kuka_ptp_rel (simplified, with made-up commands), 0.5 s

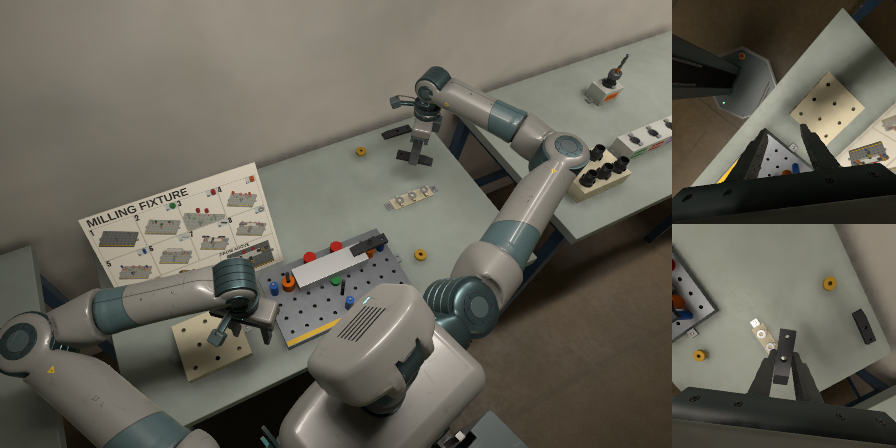R joints 119 83 -117 96 -87 92 -21, 490 -622 149, 0 -1 -100, 56 -83 1, 28. L joints 90 20 -80 139 97 -96 64, 354 48 159, 0 0 -100, 82 57 0, 60. Torso joints 705. Base. Camera -5 166 1136, 39 -39 -83, -66 -75 4

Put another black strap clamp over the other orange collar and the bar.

R: PTP_REL {A1 -2.66, A2 -6.68, A3 2.19, A4 18.13, A5 1.71, A6 -3.68, A7 10.06}
R: GRIP(0.4)
